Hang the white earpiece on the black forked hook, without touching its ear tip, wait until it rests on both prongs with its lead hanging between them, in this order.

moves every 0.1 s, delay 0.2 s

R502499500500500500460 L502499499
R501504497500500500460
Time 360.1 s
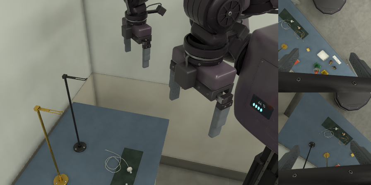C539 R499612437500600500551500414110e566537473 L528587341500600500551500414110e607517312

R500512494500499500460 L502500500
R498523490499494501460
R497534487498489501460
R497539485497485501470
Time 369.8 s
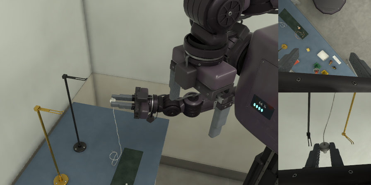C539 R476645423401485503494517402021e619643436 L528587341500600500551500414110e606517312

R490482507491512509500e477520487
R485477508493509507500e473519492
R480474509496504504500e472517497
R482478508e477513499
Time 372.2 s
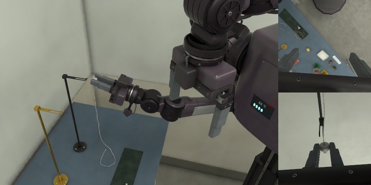C539 R460628431407474524475500403021e598657433 L528587341500600500551500414110e607517312

R490497505
R490498504
R490498503
R490499503
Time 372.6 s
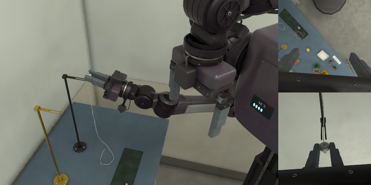C539 R455626434407474524475501403021e592659434 L528587341500600500551500414110e607517312

R491500502
R492499502
R493500502
R495502501
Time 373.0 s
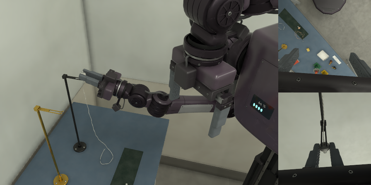C539 R450626435407474524475500403021e587660434 L528587341500600500551500414110e607517312

R497504501
R499504500
R501503500
R501503500
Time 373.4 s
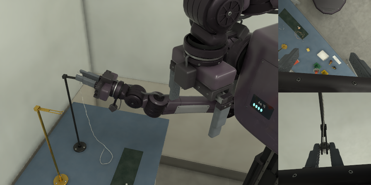C539 R447628436407474524475501403021e585660434 L528587341500600500551500414110e607517312

hold
hold
hold
hold
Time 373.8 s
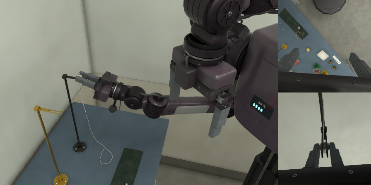C539 R447629436407474524475500403021e585660434 L528587341500600500551500414110e607517312

hold
R503498499
hold
hold
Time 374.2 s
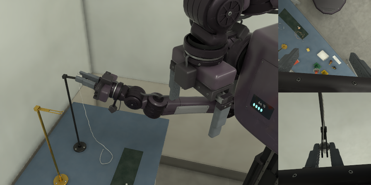C539 R447629436407474524475500403021e585660434 L528587341500600500551500414110e607517312

R502499499
hold
hold
hold
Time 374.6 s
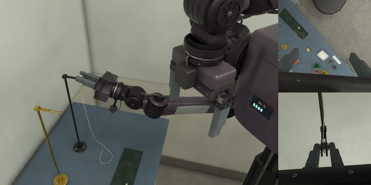C539 R447629435407474524475501403021e586660434 L528587341500600500551500414110e607517312

hold
hold
R502500500500500500527
hold
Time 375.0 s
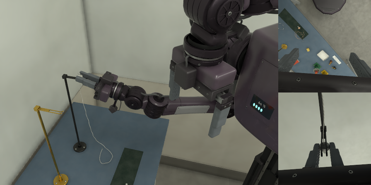C539 R447629435407474524475500403021e586660434 L528587341500600500551500414110e607517312

hold
hold
hold
hold
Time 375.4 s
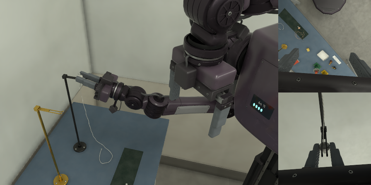C539 R447629436406474524475500403036e586660434 L528587341500600500551500414110e607517312

R502499499
R506500498
R511501497
R519502495
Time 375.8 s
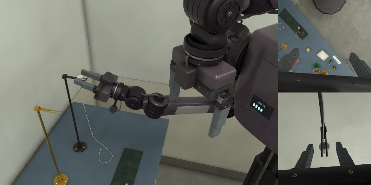C539 R448630435406474524475501403048e587660434 L528587341500600500551500414110e607517312

R527504493
R533505491
R535506491
R535506491
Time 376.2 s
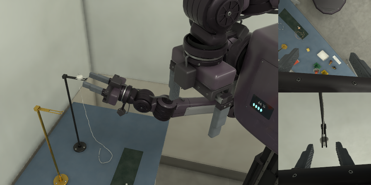C539 R459632433406474524475501403048e598657433 L528587341500600500551500414110e607517312

R532505491
R523504493
R514502496
R507501498
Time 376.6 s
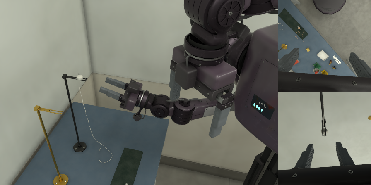C539 R472635429406474524475500403048e610650432 L528587341500600500551500414110e607517312

R503500500
hold
hold
hold
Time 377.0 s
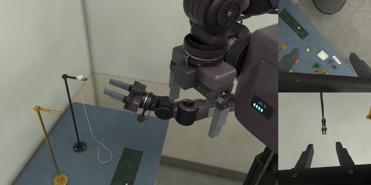C539 R473635429406474524475501403048e612649432 L528587341500600500551500414110e607517312

hold
hold
hold
hold
